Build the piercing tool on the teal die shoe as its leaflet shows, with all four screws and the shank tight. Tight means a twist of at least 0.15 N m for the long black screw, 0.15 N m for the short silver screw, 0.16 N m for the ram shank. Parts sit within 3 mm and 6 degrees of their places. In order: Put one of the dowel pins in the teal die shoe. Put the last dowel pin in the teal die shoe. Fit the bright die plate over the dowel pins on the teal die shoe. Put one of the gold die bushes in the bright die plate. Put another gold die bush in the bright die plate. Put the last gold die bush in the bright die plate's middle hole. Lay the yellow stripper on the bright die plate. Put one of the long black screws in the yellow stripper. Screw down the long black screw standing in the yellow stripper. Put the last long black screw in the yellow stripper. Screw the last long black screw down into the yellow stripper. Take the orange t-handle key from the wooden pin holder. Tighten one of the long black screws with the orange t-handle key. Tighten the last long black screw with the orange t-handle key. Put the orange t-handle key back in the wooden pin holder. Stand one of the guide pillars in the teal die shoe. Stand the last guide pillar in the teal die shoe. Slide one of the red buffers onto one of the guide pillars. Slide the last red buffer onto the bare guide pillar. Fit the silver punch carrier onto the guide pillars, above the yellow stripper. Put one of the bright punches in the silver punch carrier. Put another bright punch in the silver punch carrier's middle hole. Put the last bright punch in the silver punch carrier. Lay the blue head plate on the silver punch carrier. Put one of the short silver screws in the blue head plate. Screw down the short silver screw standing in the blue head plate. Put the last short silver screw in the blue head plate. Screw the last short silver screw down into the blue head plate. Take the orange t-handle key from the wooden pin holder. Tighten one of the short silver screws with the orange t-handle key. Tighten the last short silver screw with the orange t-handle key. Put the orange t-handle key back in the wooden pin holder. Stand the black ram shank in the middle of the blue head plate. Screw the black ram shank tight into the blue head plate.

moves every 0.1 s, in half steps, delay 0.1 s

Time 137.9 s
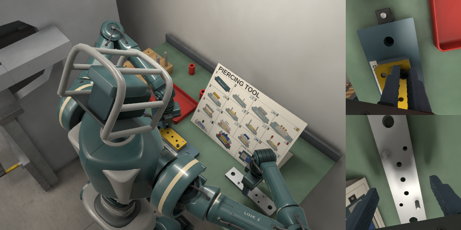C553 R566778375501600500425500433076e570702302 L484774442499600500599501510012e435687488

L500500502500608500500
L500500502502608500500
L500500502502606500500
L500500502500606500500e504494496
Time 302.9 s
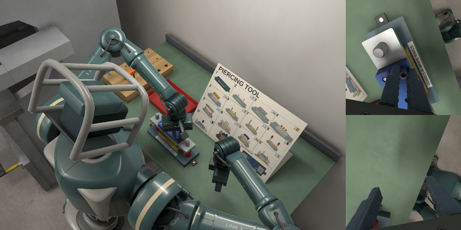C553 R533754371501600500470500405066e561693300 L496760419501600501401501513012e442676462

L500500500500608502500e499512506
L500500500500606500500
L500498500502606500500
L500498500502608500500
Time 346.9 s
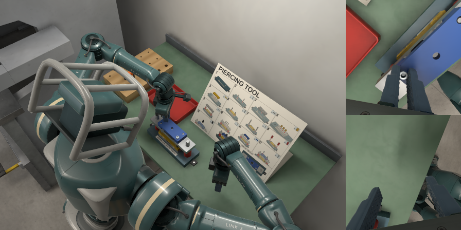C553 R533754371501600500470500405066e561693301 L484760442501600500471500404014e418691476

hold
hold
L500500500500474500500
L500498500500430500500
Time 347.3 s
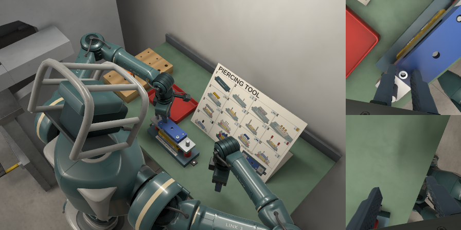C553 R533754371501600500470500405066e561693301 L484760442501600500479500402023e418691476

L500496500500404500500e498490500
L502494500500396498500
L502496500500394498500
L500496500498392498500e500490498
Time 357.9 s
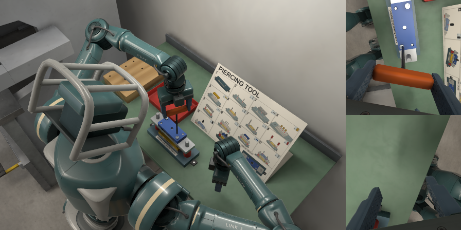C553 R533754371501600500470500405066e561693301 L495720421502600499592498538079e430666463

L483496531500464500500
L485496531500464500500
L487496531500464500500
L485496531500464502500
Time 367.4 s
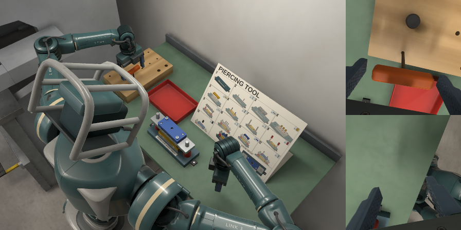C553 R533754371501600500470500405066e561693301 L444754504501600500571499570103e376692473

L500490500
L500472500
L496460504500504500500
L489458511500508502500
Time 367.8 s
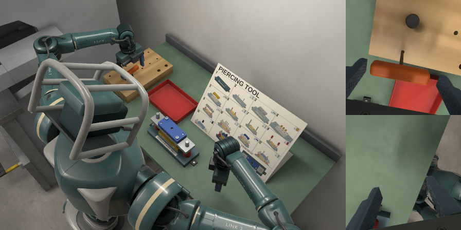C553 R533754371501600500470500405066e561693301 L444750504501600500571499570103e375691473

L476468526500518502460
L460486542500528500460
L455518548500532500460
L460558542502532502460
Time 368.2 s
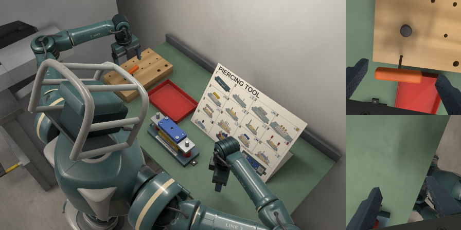C553 R533754371501600500470500405066e561693301 L438745511501600500582499558090e373692472

L471582529502528502460e494518499
L485586515500522500463
L493572505500514500500
L498556502
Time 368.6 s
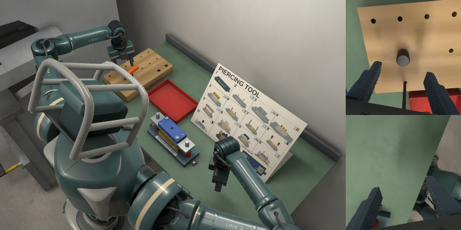C553 R533754371501600500470500405066e561693301 L432763516500600500591500541054e373696473

L500542500502502500500
L500536500
L500526500500500500500
L500512500
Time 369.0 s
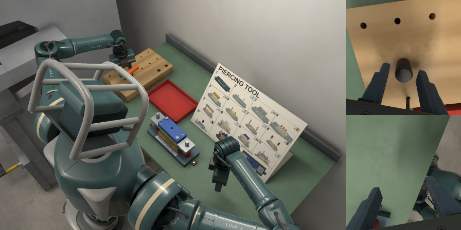C553 R533754371501600500470500405066e561693301 L432772516500600501592500539040e374699473

hold
hold
hold
L502500500500500500460
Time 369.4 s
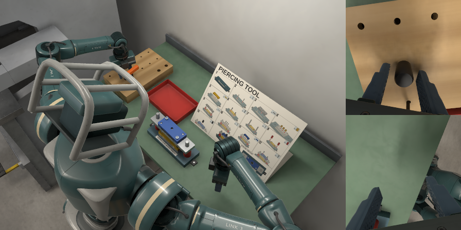C553 R533754371501600500470500405066e561693301 L432773516500600501592500539040e374699473

hold
L500500500
hold
hold
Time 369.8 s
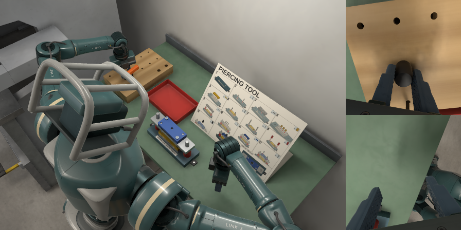C553 R533754371501600500470500405066e561693301 L432773516500600500592500539024e374699473

hold
L500490500
L500472500
L500450500
L500434500
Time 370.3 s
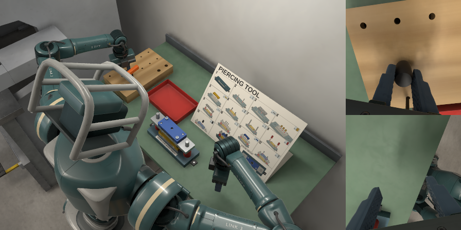C553 R533754371501600500470500405066e561693301 L432767516500600501592500539024e373697473

L504418496500494500500
L509404489500486500500e498466496
L516400475500480500500
L528406458500476500500
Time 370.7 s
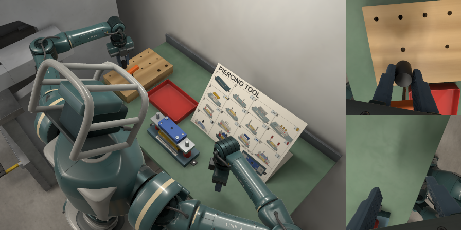C553 R533754371501600500470500405066e561693301 L434747514500600501588499548024e372691472

L537422443498472500500
L546438432498468500500
L554454421500466500500
L558470415500466500500
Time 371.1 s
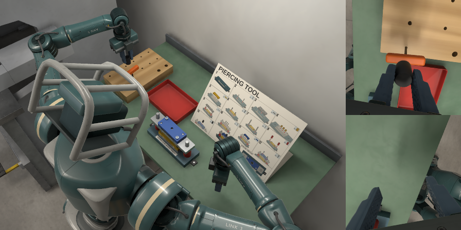C553 R533754371501600500470500405066e561693301 L444732499500600501574499567024e375686472

L558482413498466500500e534474505
L558492411498464500500
L560500411500464500500
L560508411500464500500
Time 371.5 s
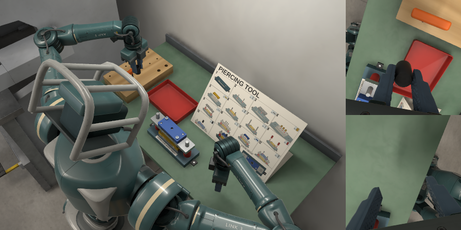C553 R533754371501600500470500405066e561693301 L458730479500600501554499584024e383681473

L560514411498464500500
L560518411498464498500e562478504
L558520413500466498500e568476500
L556524415500466500500e575480497
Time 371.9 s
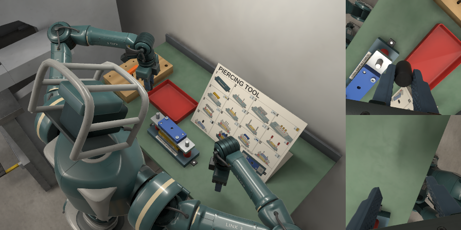C553 R533754371501600500470500405066e561693301 L471734459500600501529499596024e398676474

L558532415498464500500
L558536417500464498500
L556538419500466498500
L551542422500468500500
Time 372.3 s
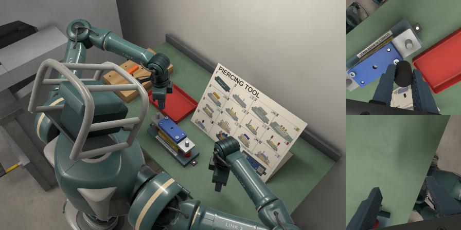C553 R533754371501600500470500405066e561693301 L483742441499600501503499600024e417674472

L542542440500474500500
L528538460500482498500
L514526479498488498500e525504492
hold
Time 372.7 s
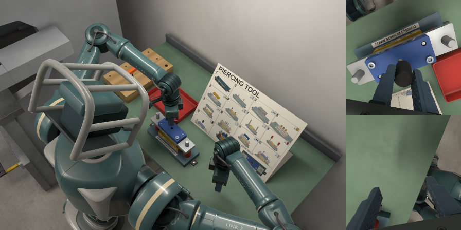C553 R533754371501600500470500405066e561693301 L490750431499600500488500599024e429676469

hold
hold
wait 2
L500512500
L502522498
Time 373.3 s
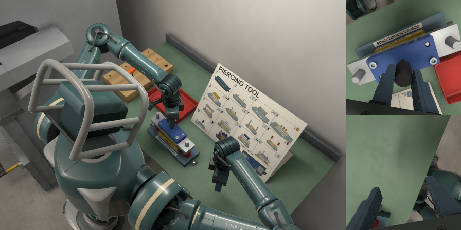C553 R533754371501600500470500405066e561693301 L490750431500600500488500599024e429676469

L500524498
L500518500502508500500
L500510500500546500500
L500504500500584500500
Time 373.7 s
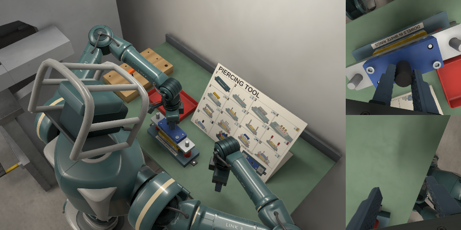C553 R533754371501600500470500405066e561693301 L490755430500600501495499600024e430679469

L500504500500602500500
L500504500500606500500e498510504
L500504500500608500500
L500504500500608502500
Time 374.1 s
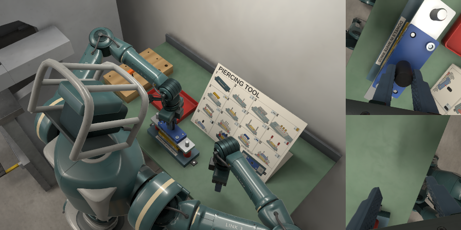C553 R533754371501600500470500405066e561693301 L490755430500600501565499576024e430682470

L500504500500608502500
L500504500500608502500
L500504502500606502500e500508502
L500504502498606502500
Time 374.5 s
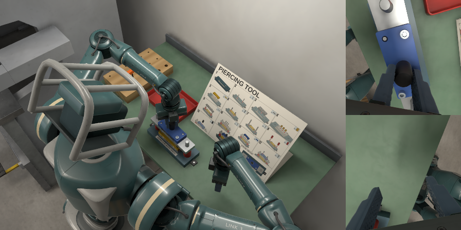C553 R533754371501600500470500405066e561693301 L490755430500600501600500504024e429684471

L500504500500608502500
L500504500500608500500
L502504500500606500500e500508502
L502504500500606502500
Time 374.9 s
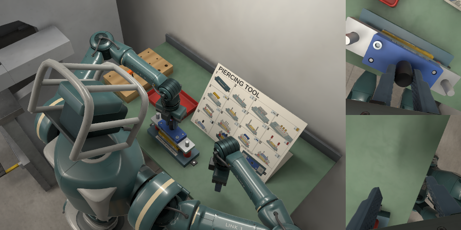C553 R533754371501600500470500405066e561693301 L490755430500600500578500438024e429687472

L502504500500608502500
L502504500500608502500
L500504500500608502500e502506500
L500504500500600500500
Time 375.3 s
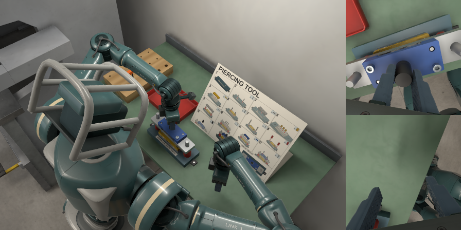C553 R533754371501600500470500405066e561693301 L490755431500600500498500400024e429689472

L500504500500562500500
hold
L502504500500504502500
hold
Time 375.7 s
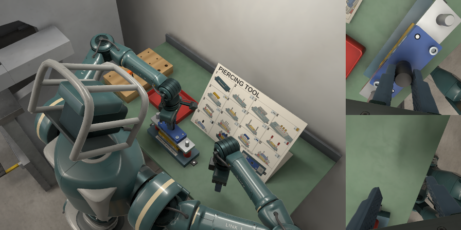C553 R533754371501600500470500405066e561693300 L490755431500600500462500408024e429689472

hold
L500504500500500500511
hold
hold
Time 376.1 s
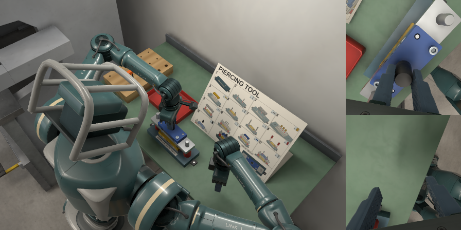C553 R533754371501600500470500405066e561693300 L490755431500600500462500408031e429690472

hold
hold
hold
L500500500500454500500
L500500500500408500500
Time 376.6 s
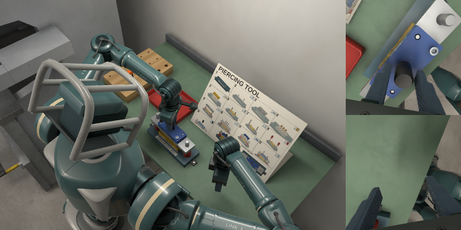C553 R533754371501600500470500405066e561693301 L490756431499600500466500406035e429690472

L500500500500394500500e500488498
L500498500500392500500
L500498500500392500500
L500500498500392500500
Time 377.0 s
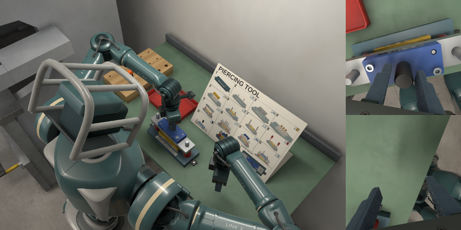C553 R533754371501600500470500405066e561693301 L490755431500600500545500411035e429688472

L500500500500392500500e502486496
L500500500500392500500
L500500500502392500500
L500500500500392500500
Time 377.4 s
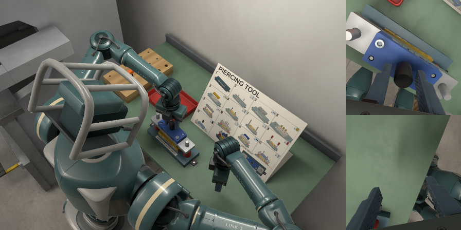C553 R533754371501600500470500405066e561693301 L490755430500600500596500473035e429685471

L502500500500392498500
L500500500500392500500e503484494
L500500500500392500500
L500498500502392500500
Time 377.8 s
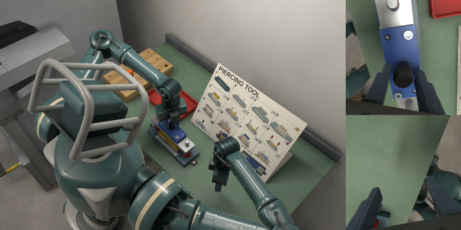C553 R533754371501600500470500405066e561693301 L490755430500600500585500553035e430682471

L498500500502392500500
L500500500500392500500e503486494
L500500500500392500500
L500498500500392500500
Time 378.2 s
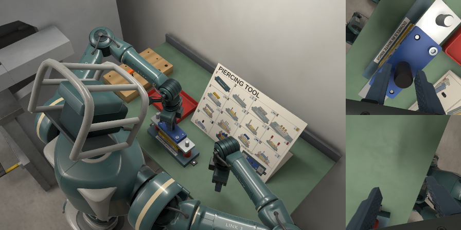C553 R533754371501600500470500405066e561693301 L490755430499600500518500598035e430679469

L500500500500392500500e501482494
L500500500502392498500
L500500500502392500500
L500500500500392500500
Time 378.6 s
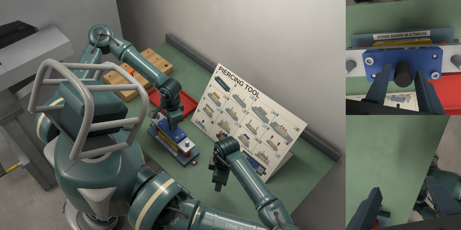C553 R533754371501600500470500405066e561693301 L490755430500600500439499580035e430676468

L500500502500392500500e503478490
L500498500500392500500
L500498500502392500500
L500500500502392500500
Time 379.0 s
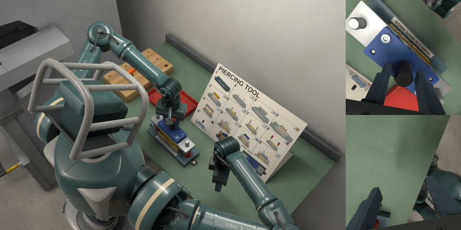C553 R533754371501600500470500405066e561693301 L490755430499600500400499509035e431671466

L500500500500392500500
L500500500500398500500
L500500500500438500500
L500500500500480500500
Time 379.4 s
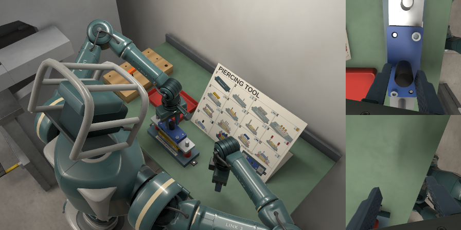C553 R533754371501600500470500405066e561693301 L490755430499600500422499437035e432667464

hold
L500500500500500500465
hold
hold
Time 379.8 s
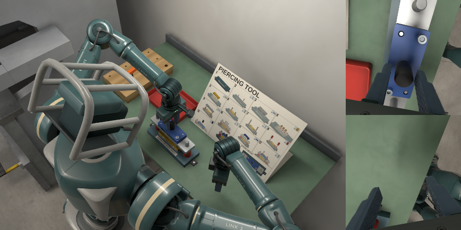C553 R533754371501600500470500405066e561693301 L490755430499600500425499434029e432667464

hold
hold
hold
L500500500500546500500e498504502
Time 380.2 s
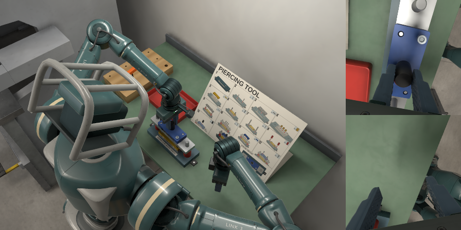C553 R533754371501600500470500405066e561693301 L490755430499600500424499434024e432667464

L500500500500592500500
L500500500500608500500
L500500500500608500500
L500500500498608500500
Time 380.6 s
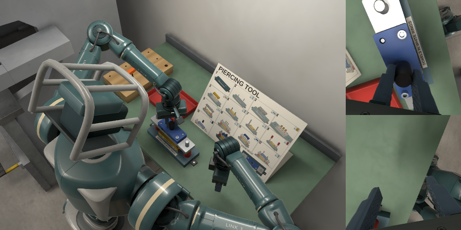C553 R533754371501600500470500405066e561693300 L490755430500600500400500495024e431670465

L500500500498608500500
L500500500500608500500e499514506
L500500500500608500500
L500500500500608502500
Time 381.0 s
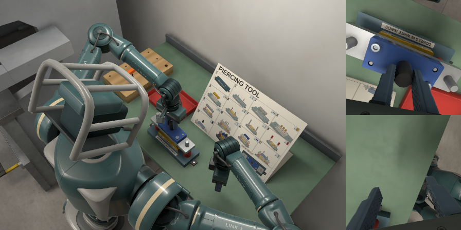C553 R533754371501600500470500405066e561693300 L490755430500600500436500577024e430676468

L500500500500608502500
L500500500500608502500
L500500500500608500500e500512504
L500500500500608500500
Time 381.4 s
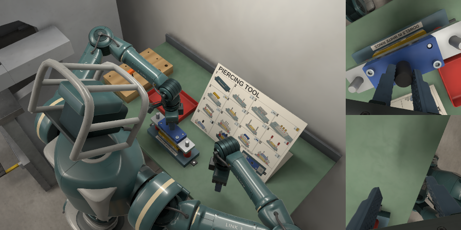C553 R533754371501600500470500405066e561693301 L490755430500600500514500599024e430680470

L500500500500608502500
L500500500500608502500
L500500500500608500500e500510502
L500500500500610500500
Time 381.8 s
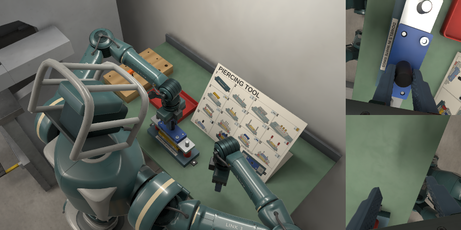C553 R533754371501600500470500405066e561693301 L490755430500600500582500557024e429683471

L500500500500610502500
L500500500500608502500
L500500500500608502500e500506502
L500500500500608502500
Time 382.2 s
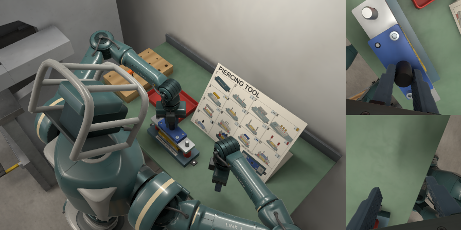C553 R533754371501600500470500405066e561693301 L490755430500600500597500477024e429685471

L500500500500608502500
L500500500500608502500
L500500498500608502500e504508500
L500500498500608502500
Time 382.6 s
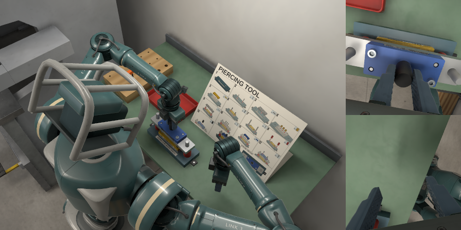C553 R533754371501600500470500405066e561693301 L490755430500600500549500413024e429688472

L500500498500608502500
L500500498500608502500
L502500498500602502511e502502500
L502500498500562500500
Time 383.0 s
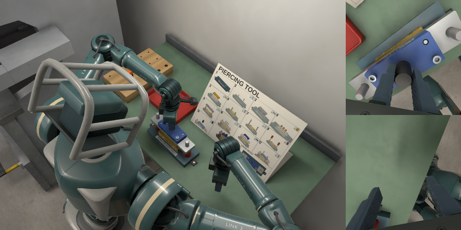C553 R533754371501600500470500405066e561693301 L490755430500600500470500405027e429690472

L500500500500522500500
hold
hold
hold
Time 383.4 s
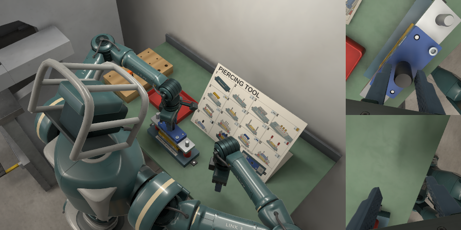C553 R533754371501600500470500405066e561693301 L490755430500600500461500408035e429690472

L500500498500452500500
L500500500500406500500
L500500500500394500500
L500500500500392500500e500488498
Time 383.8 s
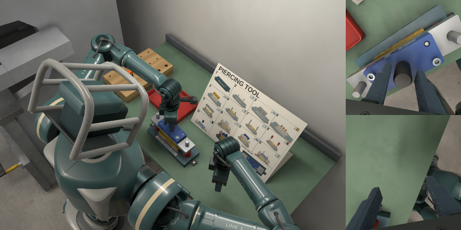C553 R533754371501600500470500405066e561693301 L490755430500600500516500401035e429689472

L500498500500392500500
L500498500500392500500
L500500500500392500500e500490498
L500500500500392500500
